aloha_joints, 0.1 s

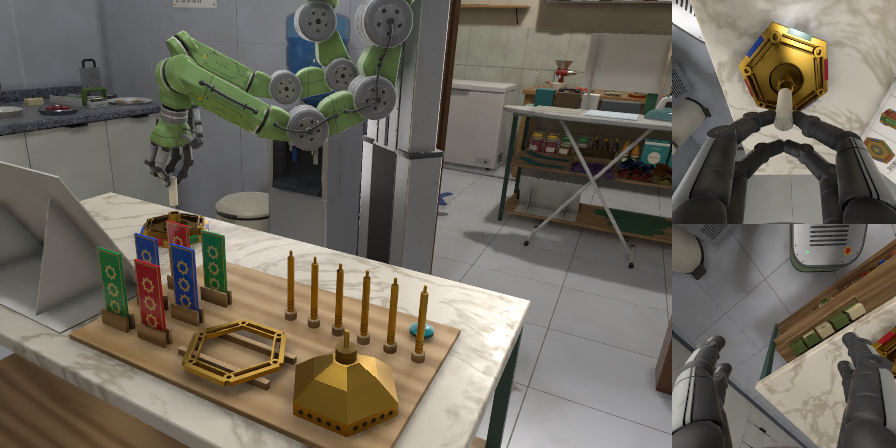R joints 13 -28 92 52 111 158 8, 452 -285 1001, 0 0 -100, 0 100 0, 126, tips 18 -74 147, 18 74 147, -18 74 147, -18 -74 147. L joints -14 6 47 66 139 137 0, 562 28 967, 14 -21 -97, 84 54 0, 13, tips 18 14 145, 18 -15 146, -18 -5 142, -18 6 142. Torso joints 751. Base. Camera 716 1288 1315, -41 -84 -35, -90 43 3
[-0.252, 0.106, 0.815, 1.149, 2.421, 2.387, -0.007, 0.10, 0.018, 0.014, 0.145, 0.018, -0.015, 0.146, -0.018, -0.005, 0.142, -0.018, 0.006, 0.142, 0.231, -0.480, 1.614, 0.900, 1.939, 2.760, 0.137, 1.00, 0.018, -0.074, 0.147, 0.018, 0.074, 0.147, -0.018, 0.074, 0.147, -0.018, -0.074, 0.147, 0.751, 0.000, 0.000, 0.000]

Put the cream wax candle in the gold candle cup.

[-0.251, 0.107, 0.799, 1.156, 2.440, 2.364, 0.008, 0.00, 0.018, -0.005, 0.137, 0.018, 0.012, 0.132, -0.018, 0.012, 0.132, -0.018, -0.011, 0.133, 0.232, -0.479, 1.613, 0.899, 1.940, 2.760, 0.137, 1.00, 0.018, -0.074, 0.147, 0.018, 0.074, 0.147, -0.018, 0.074, 0.147, -0.018, -0.074, 0.147, 0.751, 0.000, 0.000, 0.000]
